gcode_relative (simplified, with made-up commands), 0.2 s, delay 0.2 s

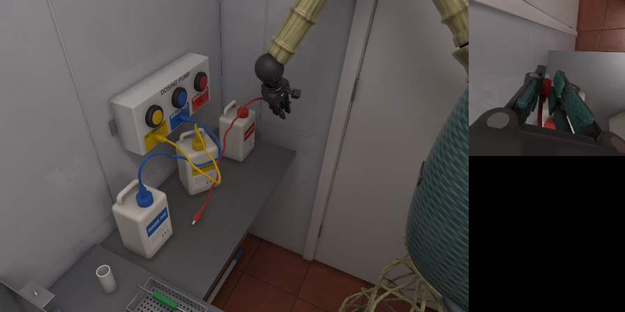R 640 -318 273, -4 -50 -87, 29 82 -49, 17. Camera 292 674 898, 37 -69 -63, -88 -48 0

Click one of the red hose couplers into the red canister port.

G91 G1 X52.5 Y-7.6 Z-0.2 A4.7 B-11.6 C0.4 S0.4
